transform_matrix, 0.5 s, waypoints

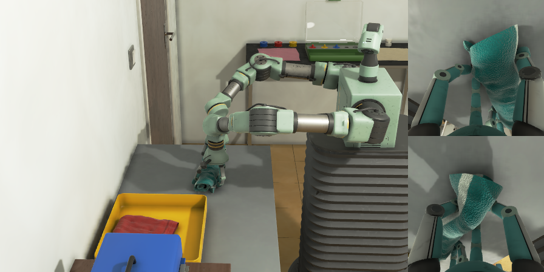R 577 -50 822, 0 0 -100, -100 0 0, 29, tips 0 -33 150, 15 10 147, -15 10 147. L 571 97 822, 0 0 -100, 100 5 0, 65, tips 0 86 146, 16 -9 146, -15 -9 147. Base. Camera 445 1838 1891, 9 -89 -45, -100 -8 -2
right matrix: 0.001 -1.000 0.002 0.577 -1.000 -0.001 0.000 -0.050 0.000 -0.002 -1.000 0.822; gripper: 0.029; thumb: 0.000 -0.033 0.150; index: 0.015 0.010 0.147; middle: -0.015 0.010 0.147
left matrix: -0.052 0.999 0.001 0.571 0.999 0.052 -0.004 0.097 -0.004 0.001 -1.000 0.822; gripper: 0.065; thumb: 0.000 0.086 0.146; index: 0.016 -0.009 0.146; middle: -0.015 -0.009 0.147
base: 0.000 0.000 0.000

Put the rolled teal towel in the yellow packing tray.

right matrix: 0.001 -1.000 0.001 0.577 -1.000 -0.001 0.000 -0.050 0.000 -0.001 -1.000 0.821; gripper: 0.024; thumb: 0.000 -0.024 0.147; index: 0.015 0.009 0.147; middle: -0.015 0.009 0.147
left gripper: 0.049; thumb: 0.000 0.053 0.154; index: 0.015 -0.009 0.146; middle: -0.015 -0.009 0.146
